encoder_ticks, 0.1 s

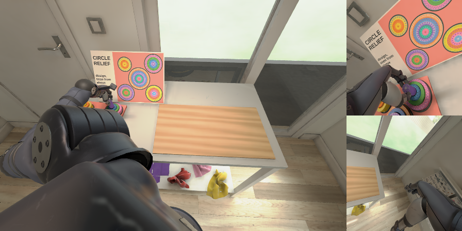R joints 91 35 -64 117 -115 105 -108, 499 -100 450, 0 0 -100, 100 0 0, 96, tips 15 -12 123, 21 106 124, 4 106 125, -13 107 122, -28 104 102. L joints -44 37 54 93 41 -53 25, 210 722 106, 3 0 -100, -53 -84 -2, 18, tips 16 -30 124, 24 -64 125, 6 -63 125, -10 -43 56, -22 -42 51. Torso joints 807. Base. Head 49 52. Camera 100 57 712, 40 47 -79, 75 -66 0
3082,2441,1316,3380,738,3247,824,96,15,-12,123,21,106,124,4,106,125,-13,107,122,-28,104,102,1545,2472,2666,3105,2515,1448,2332,18,16,-30,124,24,-64,125,6,-63,125,-10,-43,56,-22,-42,51,807,0,0,2048,2606,2639

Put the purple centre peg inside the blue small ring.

3082,2441,1316,3380,737,3246,823,96,15,-12,123,21,106,124,4,106,125,-13,107,122,-28,104,102,1583,2459,2655,3121,2421,1396,2442,4,18,-45,120,22,-54,122,6,-57,122,-10,-43,56,-22,-42,51,808,0,0,2048,2606,2639
